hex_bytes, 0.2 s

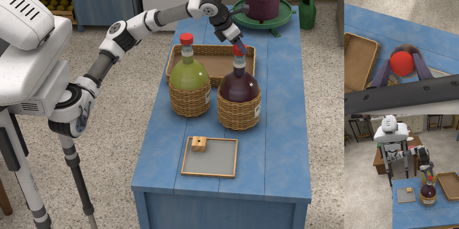R 168 962 1480, 45 88 17, 36 -1 -93, 48. Base. Camera 2167, -5 65 76, 100 7 0

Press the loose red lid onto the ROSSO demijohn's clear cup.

7E27F985D80E7D7808A6E800800800
